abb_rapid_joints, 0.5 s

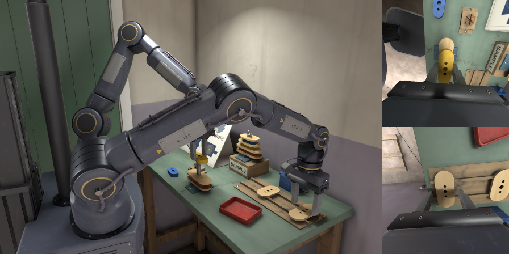R joints 2 62 0 55 -22 64 -3, 640 -227 42, 0 0 -100, -18 98 0, 64. L joints -19 33 7 107 -28 52 -34, 411 66 129, 0 0 -100, 98 18 0, 33. Torso joints 486. Base. Camera 68 -819 528, 32 90 -29, 94 -34 -2
T_ROB_R: MoveAbsJ [1.9,61.9,-0.4,54.9,-21.9,63.9,-2.7], vmax, fine, tool0;
T_ROB_R: g_MoveTo 64.5;
T_ROB_L: MoveAbsJ [-19.2,33.0,7.1,107.4,-28.1,52.1,-34.2], vmax, fine, tool0;
T_ROB_L: g_MoveTo 33.5;
Set_torso [485.7];
Set_base [0.0,0.0,0.0];

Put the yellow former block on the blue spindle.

T_ROB_L: MoveAbsJ [-19.0,33.9,6.7,107.8,-28.7,50.8,-33.8], vmax, fine, tool0;
T_ROB_L: g_MoveTo 0.0;
